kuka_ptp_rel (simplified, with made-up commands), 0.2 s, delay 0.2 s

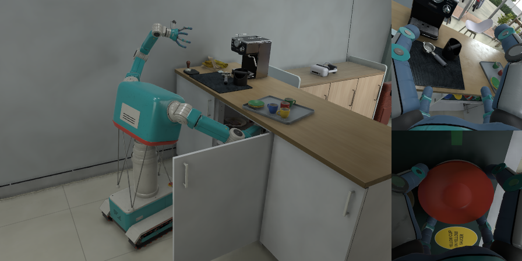R joints 50 58 -34 71 67 -86 -107, 551 -463 501, -1 0 -100, -52 85 0, 92, tips 0 -54 123, 52 0 123, 0 51 123, -53 0 123. L joints 116 68 -28 108 -103 82 30, 491 164 1180, 84 -48 -24, 10 -31 95, 120, tips 0 67 123, 66 0 123, 0 -66 123, -67 0 123. Torso joints 158. Base. Camera -1069 -1618 1618, 62 66 -43, 74 -67 3

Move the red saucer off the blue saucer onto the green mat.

R: GRIP(94.6)
R: SET_thumb({thumb_x 0.0, thumb_y -4.1, thumb_z 0.0})
R: SET_index({index_x 6.1, index_y 1.0, index_z 0.0})
R: SET_middle({middle_x 0.0, middle_y 6.0, middle_z 0.0})
R: SET_ring({ring_x -6.1, ring_y 1.0, ring_z 0.0})
L: GRIP(119.9)
